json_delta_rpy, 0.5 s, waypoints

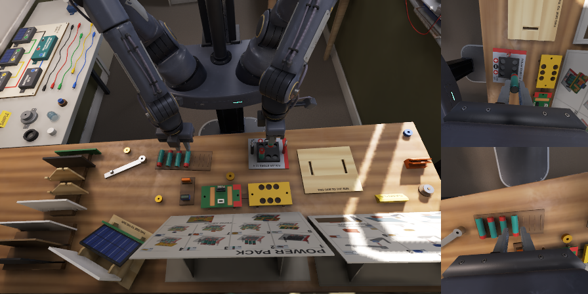R 371 -137 932, 0 0 -100, 8 100 0, 25. L 394 160 1009, 0 0 -100, 100 -3 0, 17. Base. Camera 787 77 1659, -49 -10 -87, 0 99 -11

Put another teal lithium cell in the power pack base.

{"right": {"position": {"x": 3.4, "y": 0.7, "z": -31.8}}, "left": {"position": {"x": 0.1, "y": -1.1, "z": -46.0}, "grip": 0.00}}
